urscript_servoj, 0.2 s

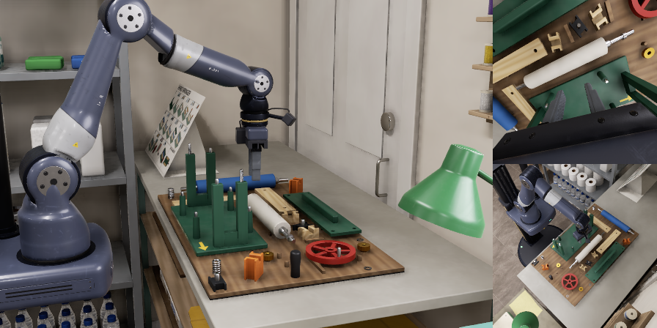R joints -8 34 77 0 69 17, 534 72 1031, -1 0 -100, -16 -99 0, 38. Torso joints 531. Base. Camera 111 -1284 1415, 28 93 -25, 96 -29 -1
servoj([-0.1472, 0.5928, 1.3510, 0.0054, 1.2050, 0.3030])
rq_move(166)
set_torso([0.531])
set_base([0.000, 0.000, 0.0000])

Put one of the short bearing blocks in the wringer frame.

servoj([-0.1425, 0.7401, 1.2168, 0.0043, 1.1839, 0.3423])
set_base([0.000, 0.000, 0.0001])
